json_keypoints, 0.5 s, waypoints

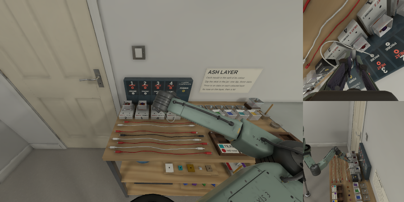R 750 -60 934, 72 -9 -68, 54 70 48, 10. Base. Camera 243 1 1345, 81 1 -59, 2 -100 0
{"arm": {"points": [662.8, -49.1, 1015.9, 741.4, -70.2, 926.4, 757.8, -49.0, 941.0]}, "base": [0.0, 0.0, 0.000]}

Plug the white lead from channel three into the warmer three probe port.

{"arm": {"points": [659.6, -115.2, 962.8, 770.6, -140.1, 923.4, 774.8, -121.1, 928.1]}, "base": [0.2, 0.0, 0.000]}
